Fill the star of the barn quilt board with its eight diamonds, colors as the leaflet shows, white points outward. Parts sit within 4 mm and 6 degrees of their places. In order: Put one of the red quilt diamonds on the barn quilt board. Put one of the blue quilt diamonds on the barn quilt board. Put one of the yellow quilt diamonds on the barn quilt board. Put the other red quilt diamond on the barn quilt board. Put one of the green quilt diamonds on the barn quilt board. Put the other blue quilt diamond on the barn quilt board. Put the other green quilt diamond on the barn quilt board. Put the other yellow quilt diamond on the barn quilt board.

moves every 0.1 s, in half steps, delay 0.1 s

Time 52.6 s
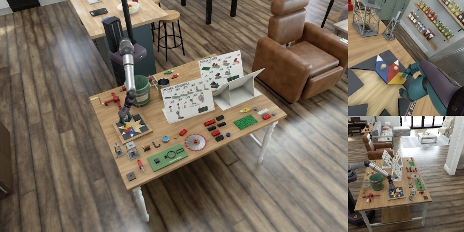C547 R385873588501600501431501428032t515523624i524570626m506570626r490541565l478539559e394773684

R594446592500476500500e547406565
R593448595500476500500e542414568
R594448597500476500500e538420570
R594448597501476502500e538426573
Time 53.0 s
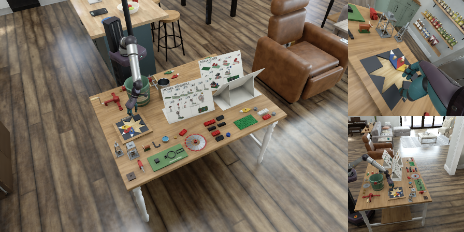C547 R401864603501600500441501419031t515524625i524569626m506570625r490540566l478539559e402756695

R594448597500478500500e531432574
R591448599500478500500
R587448601502476499500
R586448603502476499500
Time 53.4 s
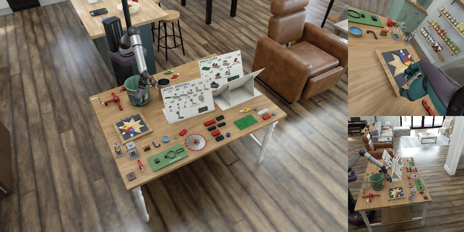C547 R417855619500600500452500412031t515524625i524569626m506570625r490540566l478539559e408744708

R583450605501476502500
R580454609501476502500
R575456612500476500500
R571458616500476500500
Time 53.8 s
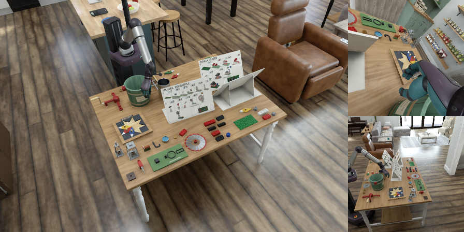C547 R431847637500600500465500406031t515524625i524569626m506570625r490540566l478539559e411734722

R567462618500476500500e486456574
R565466622502476499500
R563470623502476499500
R559474625500476500500
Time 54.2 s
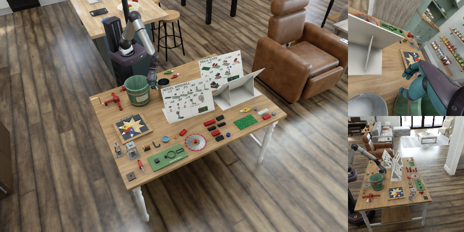C547 R443840656500600499478499402031t515524625i524569626m506570625r490540566l478539559e409727736

R559478628500476500500
R555488629500474500500
R555498629500474500500
R552510629500474500500
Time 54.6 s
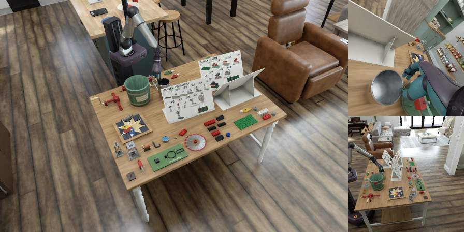C547 R453836678500600499492499400031t515524625i524569626m506570625r490540566l478539559e406722747

R551522627500474500500
R550538625503474501500
R548550622502474499500e536512524
R548560617502474499500e549520523
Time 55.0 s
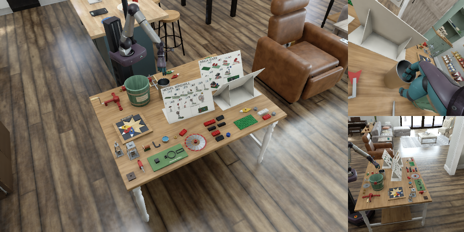C547 R462840699500600499508499400031t515524625i524569626m506570625r490540566l478539559e407721754

R546568614500476500500e558528527
R544576610500476500500e568536533
R543580608500476500500
R542582605502476499500
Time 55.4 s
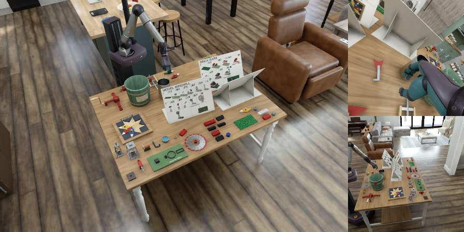C547 R471851719500600499522499402031t515524625i524569626m506570625r490540566l478539559e416725759

R542584602502476499500
R540586599502478499500
R537584592500478500500
R532576578500482500500
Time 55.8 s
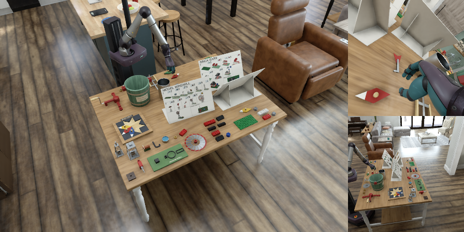C547 R478865736500600500535500406031t515524625i524569626m506570625r490540566l478539559e429733766

R525566562499484498500
R517550543
R508536527500494500500
R503520514502496499500
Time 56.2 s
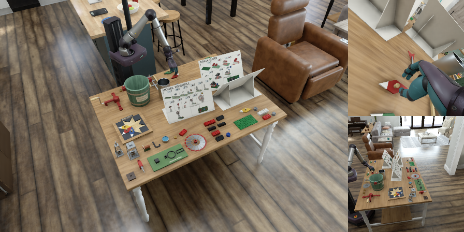C547 R483877747500600499544499410031t515524625i524569626m506570625r490540566l478539559e438743774

hold
hold
R497500499500500500500
hold
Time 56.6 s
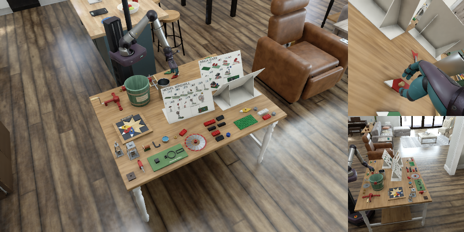C547 R484880749500600500546500411031t515524625i524569626m506570625r490540566l478539559e440745775

R497498499
hold
R496504500t500505500i500494500m500495500
R493514499
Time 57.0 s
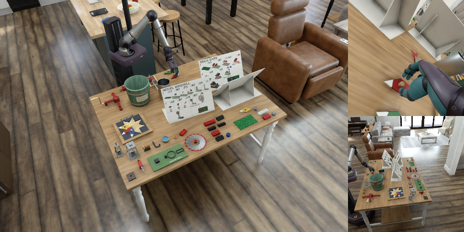C547 R484880749500600499545500411030t515524625i524569626m506569625r490540566l478539559e440745775

R493522499t500505500i500493500m500495500
R495526498t500505500i500493500m500495500
R497522499t500504500i500493500m500495500
R497516499t500505500i500493500m500495500
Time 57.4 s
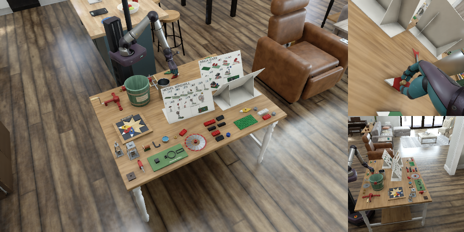C547 R483884749500600500545500411016t515531625i524560626m506563626r490540566l478539559e441747776

Rt500505500i500493500m500494500
Rt500505500i500493500m500495500
Rt500501500i499497499m500494500
R498502501m500497500
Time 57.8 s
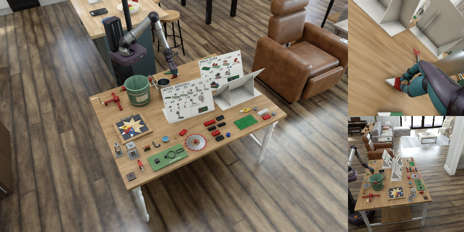C547 R483885749500600499545500411006t515534625i525554627m506557626r490540566l478539559e443749777

Rt500504499i499496499m500499499r500500499
Rl501500499
R497494499t501505499r500501498
R497480495l500500498
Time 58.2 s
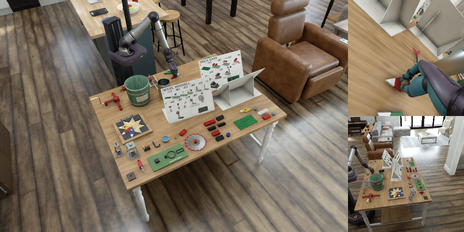C547 R483885749500600499545500411006t514534625i525553627m506556626r490540565l479539559e443749777

R499458482500498500500
R501430465500496500500
R502410446500494500500
R504398427500492500500
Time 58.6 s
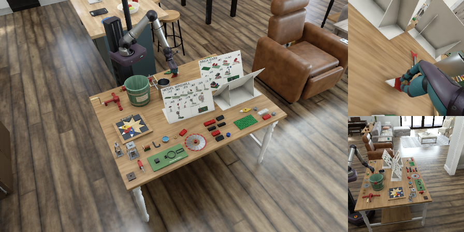C547 R484878746500600499547500412006t514534625i525553627m506556626r490541564l478539557e439745774

R506394415500490500500
R505394406500490500500
R506398399500488500500
R506404394498488501500
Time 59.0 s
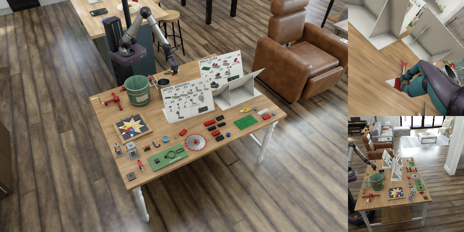C547 R485860731499600500551500414006t514534625i525553627m506557626r490541564l478539557e428733765

R505410388496486502500
R504418382496486502500
R500426375496484502500
R496436372496484502500
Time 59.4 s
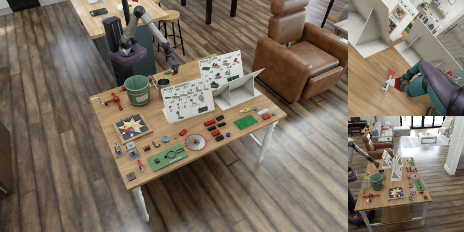C547 R486846712498600498558499418006t514534625i525553627m506557626r490541564l478539557e418726755

R488442370495484503500
R480448367494484501500
R468456367494484501500
R459464367492482502500
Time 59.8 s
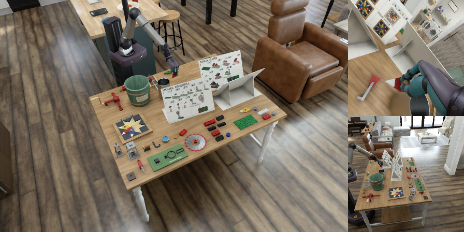C547 R485837691497600496565498424006t514534625i525553627m506557626r490541564l478539557e410724743

R446472372493482504500
R431478378493482504500e427510417
R417484386492482502500e415510419
R403492394492482502500e407512426
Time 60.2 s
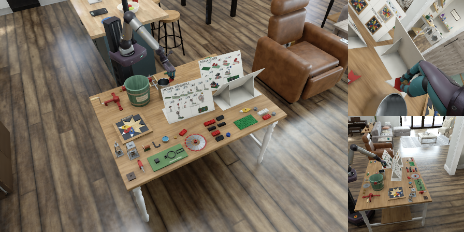C547 R476832669496600491572497431006t514534625i525553627m506557626r490541564l478539557e400725730

R394500403492482502500
R389510410494482501500
R385516415494480501500
R383524416494480501500
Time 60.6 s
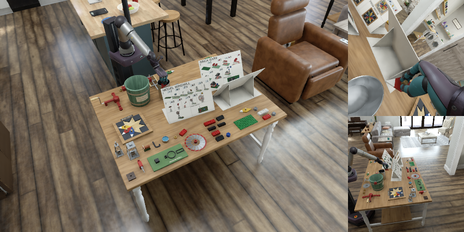C547 R459833653496599487579496439006t514534625i525553627m506557626r490541564l478539557e384728718

R385530415494480501500
R389538415494482501500
R392544415496482500500
R395550416496480500500
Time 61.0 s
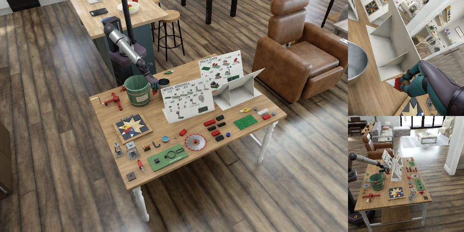C547 R441838638496598483586494449006t514534625i525553627m506557626r490541564l478539557e363737705

R396554418496480500500e365632446
R398558419496480500500
R398562419497480499500
R399566421497480499500
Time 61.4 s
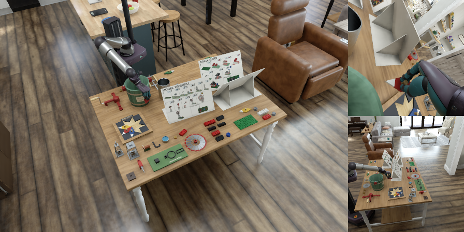C547 R424848623498598481591494459006t514534625i525553627m506557626r490541564l478539557e341757696

R401568424497480499500
R402570426498482501500
R406572428498482501500
R408574432498482501500
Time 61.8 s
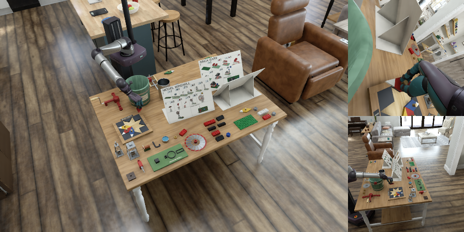C547 R407859610501598480595493470006t514534625i525553627m506557626r490541564l478539557e328781692

R417572440498484501500
R433564452500486500500
R451554465500490500500e518570488
R468542479
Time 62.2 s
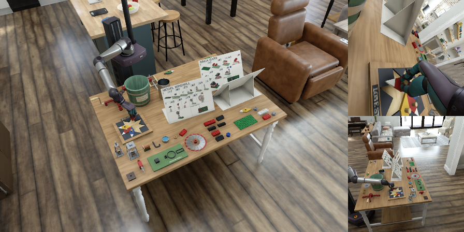C547 R394871600502598480597493479006t514534625i525553627m506557626r490541564l478539557e328799690

R481528490498496501500
hold
R498504501
hold
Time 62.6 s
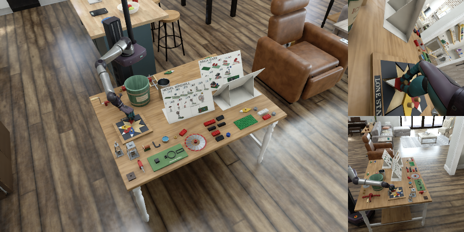C547 R391876597503598480598493481006t514534625i525553627m506557626r490541564l478539557e329805689

hold
hold
R505496502500508500500
R507494501497514499500
R508498502495514498500
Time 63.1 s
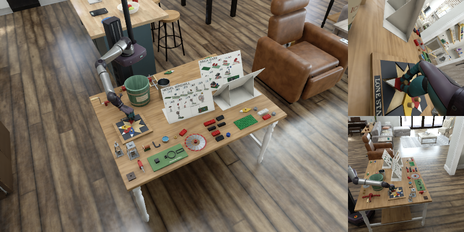C547 R391876597502598480598493479006t514534625i525553627m506557626r490541564l478539557e329805689

R506504506493508499500
R502510508493502499500
R499514507
R498512513
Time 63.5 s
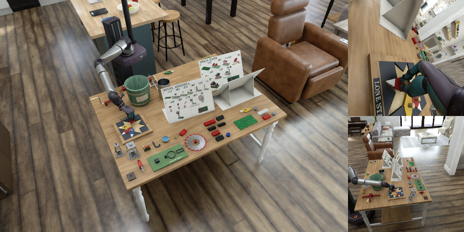C547 R392877597502597476596492475006t514534625i525553627m506557626r490541564l478539557e327804690

R499510514504500500500
R499510507517500502500
R501512497529500502500
R502514492533500502500
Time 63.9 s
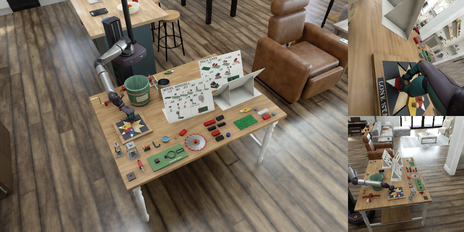C547 R392879599501598481597494475006t514534625i525553627m506557626r490541564l478539557e327805690

R501514490531500503500
R502506495522500502500
R502502499
hold
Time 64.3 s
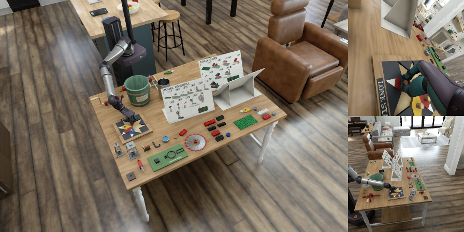C547 R392882598500600497597499474006t515534625i525553627m506557626r490541564l478539557e338807685

hold
hold
Rt501502499i499498499
R499498503t501500500i500501500m500500501
Rt500498500i500502500m500502500
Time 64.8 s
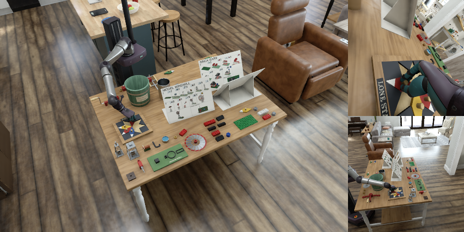C547 R392882598500600498597499474006t514534625i524553626m506556626r490541564l478539557e340807684

R499494503t500496500i500505500m500505500
R506484506t500490500i499514500m500511499r500500501l500500501
R513468511500502500500t500488499i500519499m500513499
R533448523500504500500t501494500i499513499m500508500r500500502l500500502
